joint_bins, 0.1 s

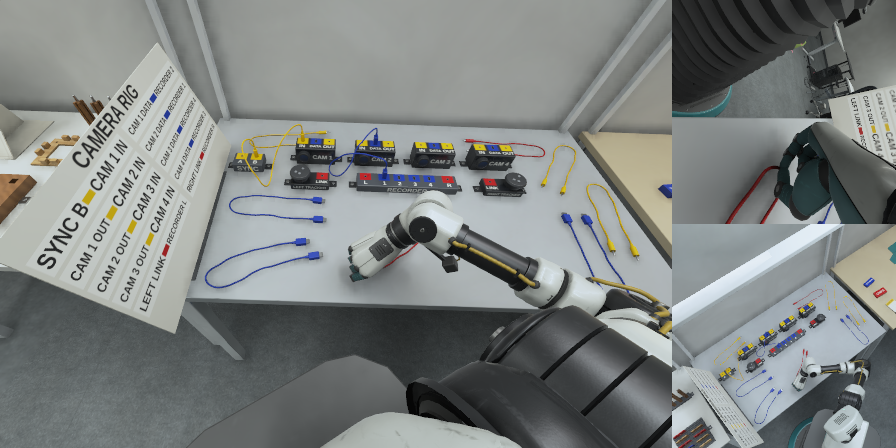R joints -14 55 127 80 -66 -85, 344 -265 797, 40 4 -92, -20 98 -5, 0, tips 17 40 108, 19 52 109, 7 45 62, -10 43 55, -22 42 51. Torso joints 311. Base. Head -29 50. Camera 87 -42 1403, 52 -31 -80, -48 -88 3

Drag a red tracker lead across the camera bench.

126 127 126 130 132 125 0 128 128 128 128 128 128 128 128 128 128 128 128 128 128 128 128 128 128 128 128 128
